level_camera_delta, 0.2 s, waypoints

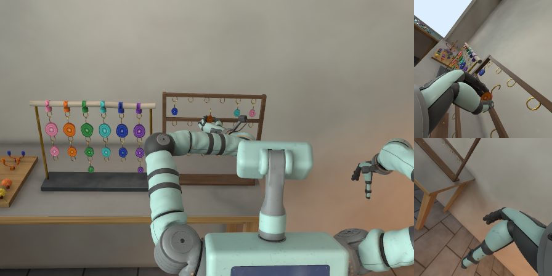R 531 683 1016, 0 100 0, -8 0 100, 81, tips 13 -10 103, 18 89 104, 3 90 105. L 43 589 1265, -7 0 100, 100 0 7, 16, tips 13 -24 104, 18 -52 106, 3 -54 105. Base. Camera 1707, 3 47 88, 100 -6 0

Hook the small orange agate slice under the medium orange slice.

R500500500500500500500 L452523496500500500486t501486496i499510497m500504499 B500500500
